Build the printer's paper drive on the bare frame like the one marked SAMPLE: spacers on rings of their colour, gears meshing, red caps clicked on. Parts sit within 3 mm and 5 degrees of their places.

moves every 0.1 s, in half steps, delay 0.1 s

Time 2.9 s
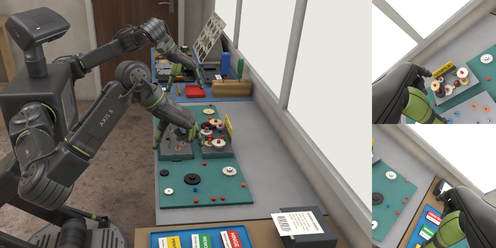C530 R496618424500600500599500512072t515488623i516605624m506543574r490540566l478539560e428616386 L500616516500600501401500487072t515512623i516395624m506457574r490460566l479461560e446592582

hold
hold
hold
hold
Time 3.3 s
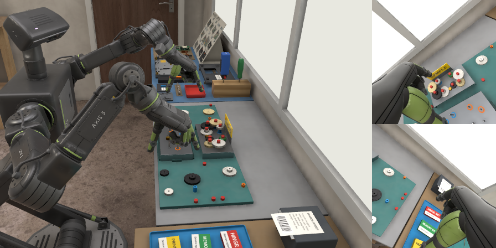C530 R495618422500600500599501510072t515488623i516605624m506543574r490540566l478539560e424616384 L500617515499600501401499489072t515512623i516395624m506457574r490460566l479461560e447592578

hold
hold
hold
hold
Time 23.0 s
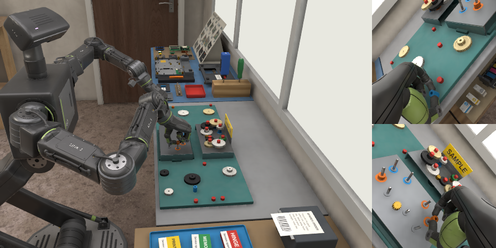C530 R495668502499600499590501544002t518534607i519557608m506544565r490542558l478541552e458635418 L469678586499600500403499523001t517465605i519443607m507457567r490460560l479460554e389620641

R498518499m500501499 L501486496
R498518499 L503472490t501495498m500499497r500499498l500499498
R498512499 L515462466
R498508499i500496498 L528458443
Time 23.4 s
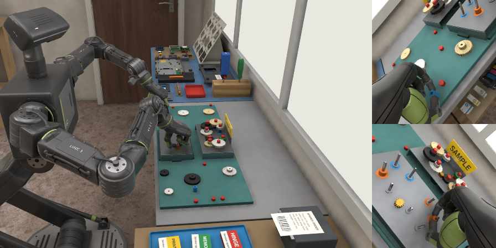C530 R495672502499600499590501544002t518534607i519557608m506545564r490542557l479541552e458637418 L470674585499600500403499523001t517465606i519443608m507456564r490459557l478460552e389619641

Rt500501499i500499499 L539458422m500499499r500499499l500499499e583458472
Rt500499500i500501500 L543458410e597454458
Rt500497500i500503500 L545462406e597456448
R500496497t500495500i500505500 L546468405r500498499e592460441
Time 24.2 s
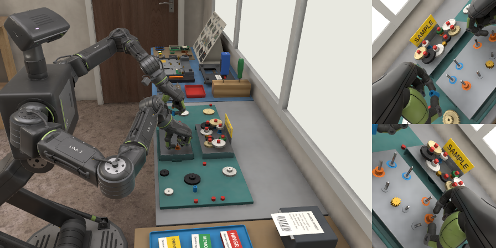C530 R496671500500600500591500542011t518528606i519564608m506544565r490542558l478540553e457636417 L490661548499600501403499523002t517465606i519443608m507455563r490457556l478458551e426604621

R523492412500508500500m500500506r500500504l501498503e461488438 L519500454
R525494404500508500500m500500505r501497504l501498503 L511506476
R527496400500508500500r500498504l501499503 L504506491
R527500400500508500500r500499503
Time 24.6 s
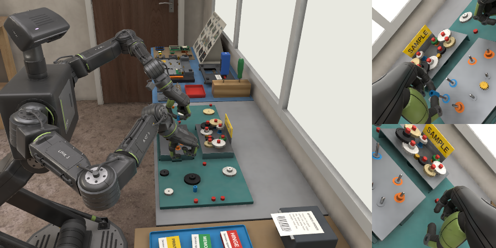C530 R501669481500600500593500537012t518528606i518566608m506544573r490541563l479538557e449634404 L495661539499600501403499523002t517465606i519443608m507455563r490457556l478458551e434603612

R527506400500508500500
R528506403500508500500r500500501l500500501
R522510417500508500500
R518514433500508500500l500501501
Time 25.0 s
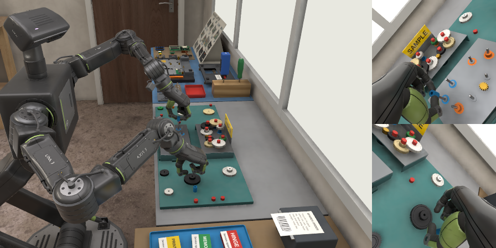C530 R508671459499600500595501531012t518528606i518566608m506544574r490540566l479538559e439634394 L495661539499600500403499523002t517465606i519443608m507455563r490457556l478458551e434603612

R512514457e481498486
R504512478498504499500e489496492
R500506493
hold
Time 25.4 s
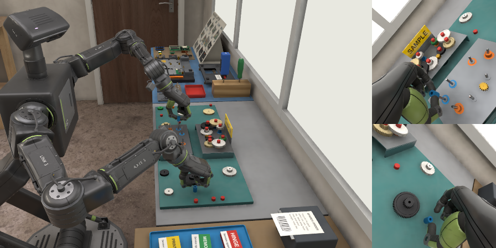C530 R510674451500600500596501528012t518528606i518566608m506544574r490540566l479539559e434634390 L495661539499600500403499523002t517465606i519443608m507455563r490457556l478458551e434603612

hold
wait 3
R496496505 L499496504
hold
hold
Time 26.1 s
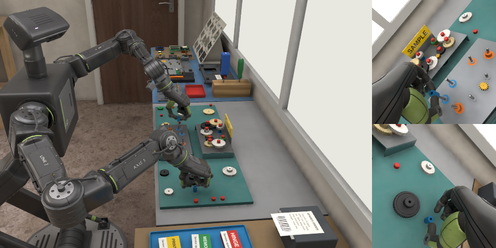C530 R510674451500600499596500528012t518528606i518566608m506544574r490540566l479539559e434634390 L495661539499600501403499523002t517465606i519443608m507455563r490457556l478458551e434603612

hold
R498502503 L498500503
R498508503
R498514503 L499504502
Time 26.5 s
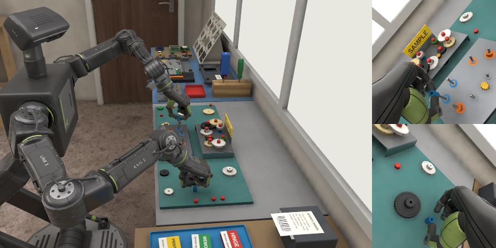C530 R510675451500600499596500528012t518528606i518566608m506544574r490540566l479539559e434634390 L495661540499600500403499523002t517465606i519443608m507455563r490457556l478458551e434603612

R499516502 L497506500
R499514502 L497508500
R499508502 L497508500
hold
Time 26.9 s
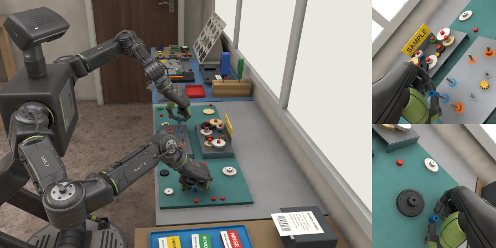C530 R510678452500600499596501528012t518528606i518566608m506544574r490540566l479539559e434635390 L495663540499600501403499523002t517465606i519443608m507455563r490457556l478458551e434604612

hold
Rt500505500i501495500
hold
R497498500i500495500
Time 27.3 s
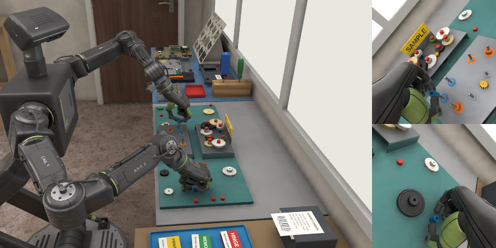C530 R510679452500600499596500528008t518530606i518563608m506544574r490540566l479539559e434635390 L495664540499600501403499523002t517465606i519443608m507455563r490457556l478458551e435604612

Rt500502500i500495500
Ri500495500
Rt500502500i501495500
Rt500499499i500499499
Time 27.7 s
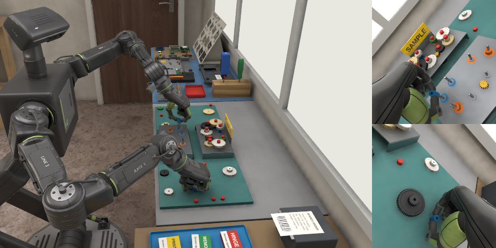C530 R510679452500600499596500528003t518533607i518558608m506544574r490540566l479539559e434635390 L495664540499600501403499523002t517465606i519443608m507455563r490457556l478458551e435604612

Rt500502498i500498498m500500499r500500499l500500499
Rt501504497i501496496m500500497r500500497l501500497
Ri501496498
Rt500505499i501494498m500500497r500500497
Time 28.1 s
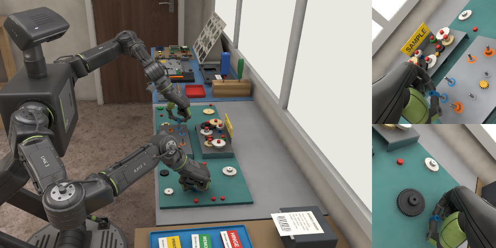C530 R510679452500600499596500528002t518534605i519558607m506544572r490540564l479539557e434635390 L495664540499600501403499523002t517465606i519443608m507455563r490457556l478458551e435604612

Rm500500497r500500497l501500498
Rm500500497l500500498
Rt500505498i501494497m500500497r500500497l500500498
Rm500500497r500500497l500500498
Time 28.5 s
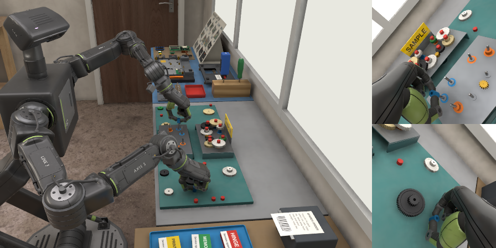C530 R510679452500600499596500528002t518534606i518557608m507544569r490540561l479539555e434635390 L495664540499600501403499523002t517465606i519443608m507455563r490457556l478458551e435604612

hold
Rm500500497r500501498l500501498
Lt502495498
hold
Rm500501498r500501499l500501499
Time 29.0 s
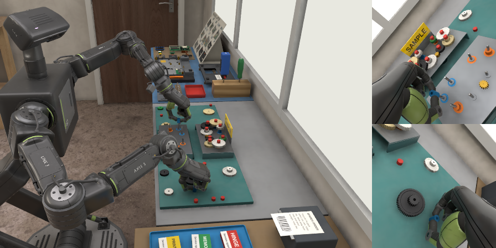C530 R510679452500600499596500528002t518534606i518557608m507544565r490540558l479540552e434635390 L495664540499600500403499523002t518466606i519443608m507455563r490457556l478458551e435604612

hold
hold
Rr499501499l500501499 L499510502
L498524503
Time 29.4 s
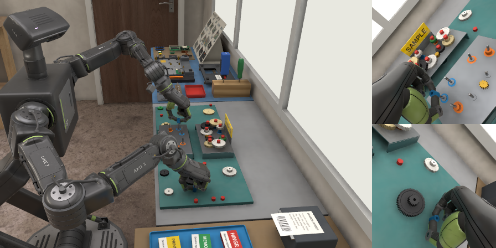C530 R510679452500600499596500528002t518534606i518557608m507545563r490541557l478541551e434635390 L495664540499600501403499523002t518466606i519443608m507455563r490457556l478458551e435604612

L498530503e504510498
L499526502
L499518502
L499508502t500496499i500504498
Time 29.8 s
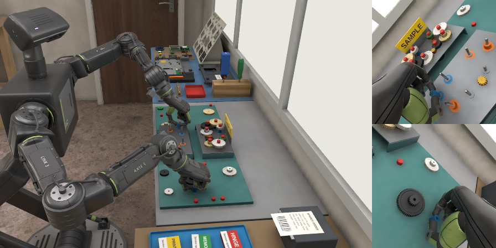C530 R510679452500600499596500528002t518534606i518557608m507545563r490542556l478542551e434635390 L495669540499600501403499523002t519466606i519443608m507455563r490457556l478458551e435606612

R498486503500498500500 L499502502t500499499i500502499
R496474512 Lt500501500i500499500
R493466540501496498500 Lt500504501i500497500
R488466569500494500500 L498496503t500505501i500495500
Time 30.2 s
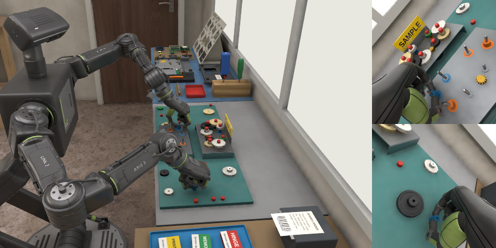C530 R510676452500600500596500528002t518534606i518557608m507545563r490542556l478542551e434635390 L495671540499600501403499523002t518466606i519442608m507455563r490457556l478458551e436607612

R487466590500494500500 L497490508
R484466601500494500500e556492549 L496482515t500503499i500494500m500501504r500501502l500501501
R484468605500494500500 L493484540t499501499i499496500m500501506r500502506l501502505
R482472607500494500500 L487490568r500502504l500501504
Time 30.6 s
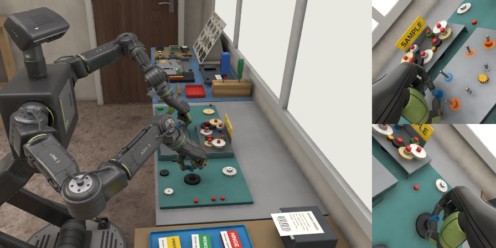C530 R507670470500600500595500533002t518534606i518557608m507545563r490542556l478542551e444634398 L495669541499600501403499523010t518471607i519437608m507455563r490457556l478459551e434606613

R481474608500494500500 L486496589m500500506r500503504l500500505e441504558
R482476607500494500500 L486500599m500500505r500502504l500501504
R482480607500494500500i501493496r500501499 L486502602m500501505l501501504
R482482607500494500500 L486506599
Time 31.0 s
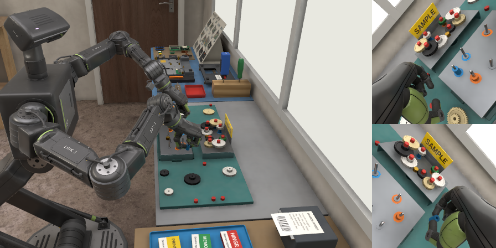C530 R504665490500600500593500536002t518534606i518557608m507545563r490542556l478542551e456633414 L492668556499600500403499523011t518472606i518434608m507456570r490460561l478460556e422608625

R484484605500494500500e538484589 L484508598r500500502
R485484604500494500500e533482590 L486508599l500500501
R484490591501494498500e523490580 L486510599r500499501e433516532
R486498575501494498500e515496564 L486512595r500499501
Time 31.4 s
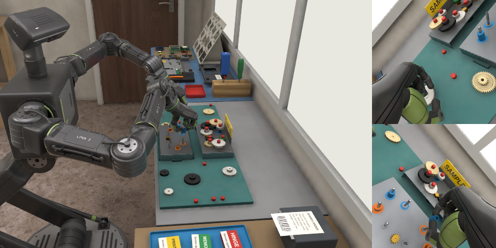C530 R501661516499600500591501541002t518534606i518557608m507545563r490543556l478542551e464630433 L489670580499600500403499523011t518472606i518434608m507457574r490461565l479461559e407613635

R492502547e508502543 L490510580501500498500
R495508524500498500500e503506522 L489516564
R497504508 L493514540
L494514521
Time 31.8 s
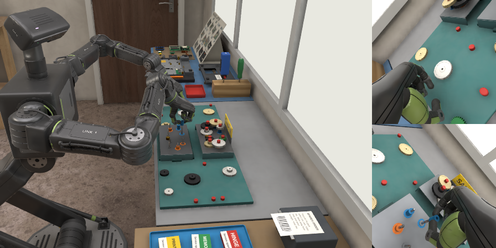C530 R499661528500600500590500543002t518534606i518557608m507545563r490543556l478542551e466630443 L486673597499600500403499523011t518472606i518434608m507457574r490460566l478461560e396616639

L497508508
hold
hold
hold
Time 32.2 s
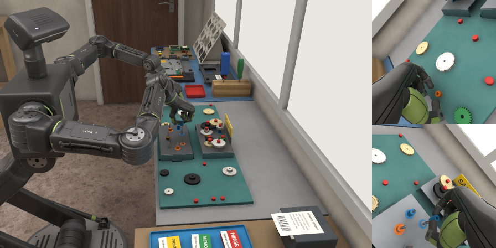C530 R499662529500600500590500544002t518534606i518557608m507545563r490543556l478542551e466630443 L486676601499600500403499523011t518472606i518434608m507457574r490460566l479461560e394617639

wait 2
R501498496 L499496494
hold
L499496494
R497498498
hold
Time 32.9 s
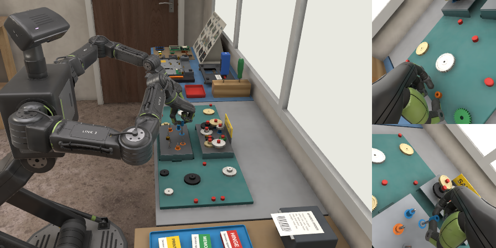C530 R499662528500600500590500544002t518534606i518557608m507545563r490543556l478542551e466630443 L486676601499600500403499523011t518472606i518434608m507457574r490460566l479461560e395617639

hold
L498502496
R498500499 L499506494
R498504499 L499510494
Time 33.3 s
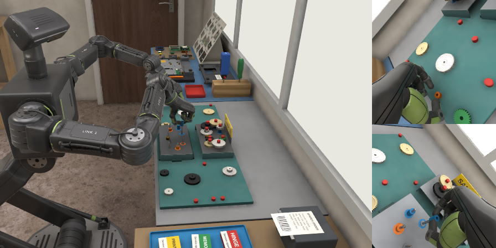C530 R499662528500600500590500544002t518534606i518557608m507545563r490543556l478542551e466630443 L486676601499600500403499523011t518472606i518434608m507457574r490460566l479461560e395617639

R497506498 L500512497
R498506496 L498510499
R500506497 L498506499
L498502499
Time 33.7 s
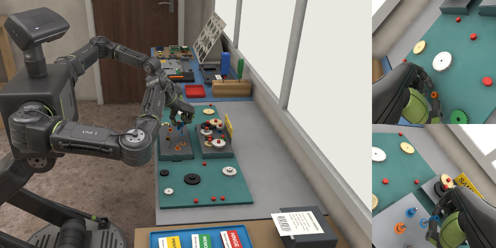C530 R499664528500600500590500544002t518534606i518557608m507545563r490543556l478542551e466631443 L486679600499600500403499523011t518472606i518434608m507457574r490460566l479461560e396618639

hold
hold
Lt500495500i500505500
hold
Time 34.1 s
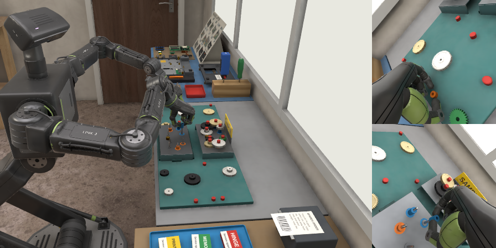C530 R499664528500600500590500544002t518534606i518557608m507545563r490543556l478542551e466631443 L486679600499600500403499523011t518472606i518434608m507457574r490460566l479461560e396618639

Li501505500
R497498498 Li501505500
Lt500499500i501505500
Lt500499500i500505500
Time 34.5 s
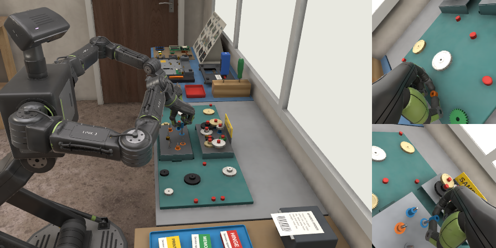C530 R499664528500600500590500544002t518534606i518557608m507545563r490543556l478542551e466631443 L486679600499600500403499523003t518467606i519441608m507457574r490460566l479461560e396618639

Lt500501500i500501499
Lt500498499i500502498m500500499r500500499l500500499
Lt501495497i501504497m500500497r500500497l501500497
hold
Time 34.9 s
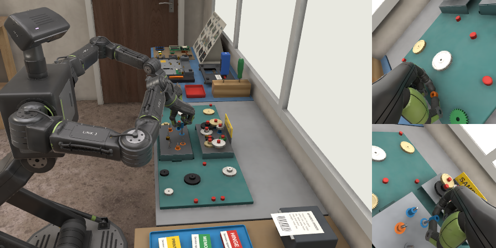C530 R499664528500600500590500544002t518534606i518557608m507545563r490543556l478542551e466631443 L486679600499600500403499523002t517467606i518443607m507457573r490460565l478461559e396618639

Ri501492495 Lt501494498i501506498m500500497r500500497
Lm500500497r500500497l501500497
Lm500500497
Li501506497m500500497r499500497
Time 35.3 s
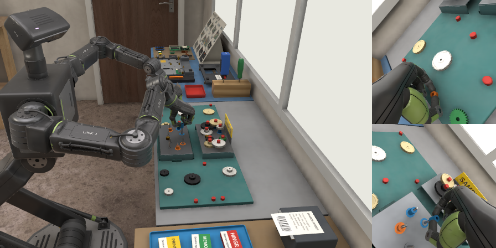C530 R499664528500600500590500544002t518534606i518557608m507545563r490543556l478542551e466631443 L486679600499600500403499523001t518466606i518443608m507457569r491460561l479461556e396618639

Lm500500497r499500497l500500498
R498500499
R498510499 Lt500494497m500500497r500499497l500499498
R498522499
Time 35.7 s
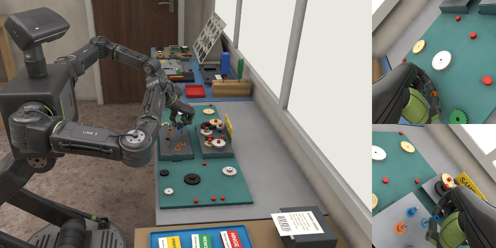C530 R499665528500600500590500544002t518534606i518557608m507545563r490543556l478542551e466631443 L486679600499600500403499523001t518466606i518443608m507457566r490460558l479461553e396618639

R497528498
R500528497 Lm500499498r500499499l500499499
R500520497
R500508497t500504499i501494497 L498496496
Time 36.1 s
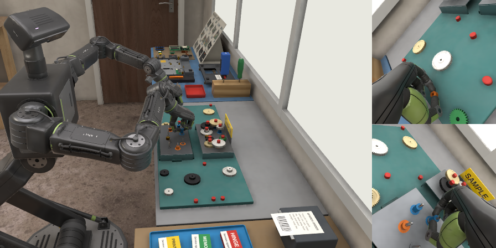C530 R499671528500600500590500544002t518534606i518557608m507545563r490543556l478542551e466634442 L486679600499600500403499523001t518466606i518443608m507456563r490459557l479459552e396618639

Rt500501499i500498499 L498484496500502500500m500499500r499498499l500499499
R498500499t500499500i500501500 L500470490500504500500
Rt500496501i500504500 L504460465500508500500
R498498496t499495501i499505500 L509456434500510500500
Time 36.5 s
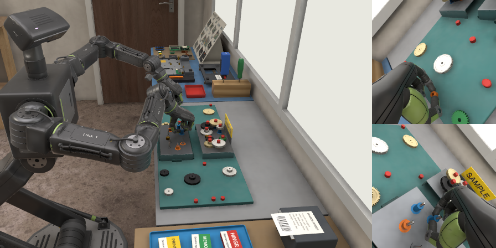C530 R499672528500600500590500544003t518533606i518558608m507545563r490543556l478542551e466635442 L486676599499600500403499525002t517466606i518443608m507455563r490457556l478458551e396618639

R498488493502496501500t500496501 L512458411500510500500
R495478486500494500500t499496499i499507500m500499504r500499504l500498503 L512464397500510500500e560468473
R489472462501490498500t499491500i499512500m500499506r500499503l500499503 L512470391500510500500
R480474433501488498500m500500507r500498507l501498506 L513472390500512500500
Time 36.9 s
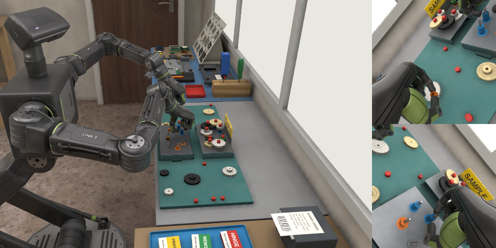C530 R498670527500600500589500546011t518528607i518563608m507545563r490542556l478542551e465634441 L489668583499600500405499532002t517466606i518443608m507455563r490457556l478458551e405613635

R475478414500486500500m500500506r500499504l501500504 L514476388500512500500
R474480405500486500500t499499499m500500505l500500503e468492406 L514478388500510500500e571474448
R472484401502486501500m500499504r500500502l500500502e459492402 L514482391500510500500e569472442
R472490401499486502500r500500502e448494403 L514484391500510497500e566476435
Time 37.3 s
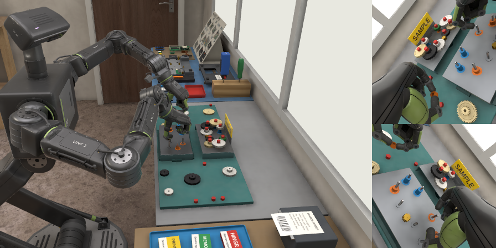C530 R493664508501600500583499555023t517520607i517573608m507544572r490541562l478540557e460633423 L493663556499600501409499540002t517466606i518443608m507455563r490457556l478458551e421607626

R472498401499486502500r500500502 L513488390498510499500e564484431
R473502402500486500500r500500502l501500501 L513490390500510500500e564488425
R473516402499486502500 L513494390500512500500e560492420
R474528411499486502500 L513496392498512499500e553494420
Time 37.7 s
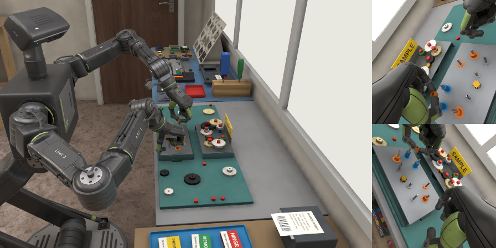C530 R488665486501600500577499564023t516521606i517573608m507543574r490541565l478540558e448633402 L497661532499600501412499547002t517466606i518443608m507455563r490457556l478458551e435603611

R480542433502486501500l500499501 L512504407498510499500
R487548458502488501500 L510510427498510499500
R494540481500492500500 L505514456
R498526496498494499500 L503514480500504497500
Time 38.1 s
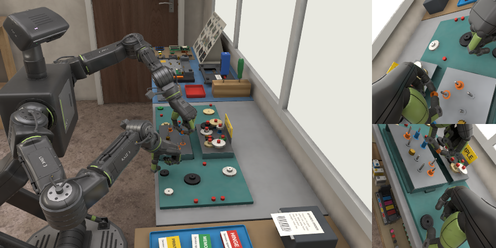C530 R484674473499600501571500571023t516521606i517573608m507543574r490541566l478539559e433634389 L500663513499600501416499554002t517466606i518443608m507455563r490457556l478458551e445603595

L499508494
R497502500 L497502500
hold
hold
